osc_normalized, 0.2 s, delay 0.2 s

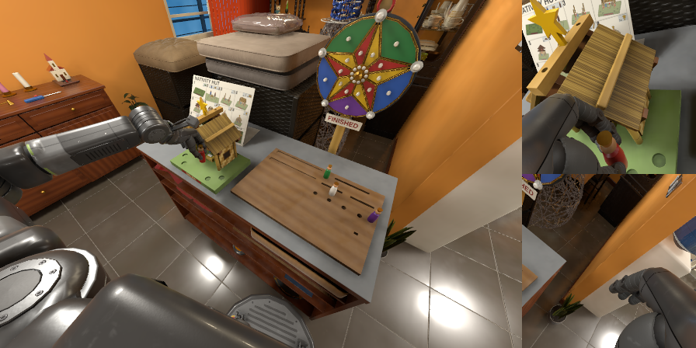R 381 -396 462, 0 0 -100, 98 -17 0, 96, tips 15 -12 123, 21 106 124, 4 106 125, -13 107 122, -28 104 102. L 464 411 186, 9 -21 -97, -93 -36 -1, 16, tips 15 -32 125, 24 -63 125, 6 -63 125, -10 -43 56, -22 -41 51. Base. Head 20 46. Camera 72 28 607, 64 24 -73, 34 -94 0

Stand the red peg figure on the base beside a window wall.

[0.002, 0.001, 0.000, 0.000, 0.000, 0.000, -1.00, 0.000, 0.000, 0.000, 0.000, 0.000, 0.000, 0.000, 0.000, 0.000, 0.000, 0.000, 0.000, 0.000, 0.000, 0.000, 0.071, 0.269, -0.099, -0.068, -0.025, 0.166, 0.97, 0.000, 0.000, 0.000, 0.000, 0.000, 0.000, 0.000, 0.000, 0.000, 0.000, 0.000, 0.000, 0.000, 0.000, 0.000, 0.000, 0.000, 0.000, 0.000, 0.000]
